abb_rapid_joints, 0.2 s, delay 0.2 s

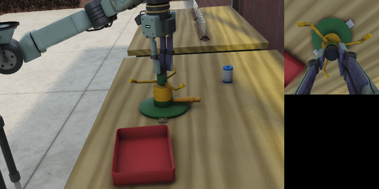R joints 2 106 74 74 78 109 165, 655 -375 135, 0 0 -100, 91 41 0, 26. Torso joints 546. Base. Camera 339 -1166 431, 28 87 -41, 94 -34 -8
MoveAbsJ [2.3,105.9,73.6,74.3,78.2,109.5,164.9], vmax, fine, tool0;
g_MoveTo 26.4;
Set_torso [546.5];
Set_base [0.0,0.0,0.0];

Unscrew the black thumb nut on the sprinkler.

MoveAbsJ [2.2,106.2,74.0,74.3,77.8,109.1,158.2], vmax, fine, tool0;
g_MoveTo 16.1;
